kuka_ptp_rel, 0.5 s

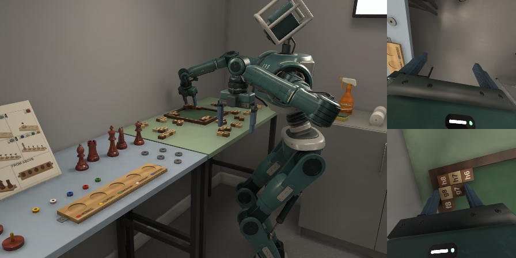R joints 96 57 -117 68 -97 86 132, 481 -527 851, -19 -35 -92, -88 48 -1, 58. L joints 116 102 -92 125 -80 113 -95, 266 439 1013, 0 1 -100, -86 50 0, 110. Torso joints 347. Base. Camera 353 1590 1373, 5 -95 -31, -100 -6 2

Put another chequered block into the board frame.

R: PTP_REL {A1 -1.08, A2 -0.12, A3 -0.04, A4 -0.36, A5 -0.11, A6 -1.05, A7 0.15}
R: GRIP(47.2)
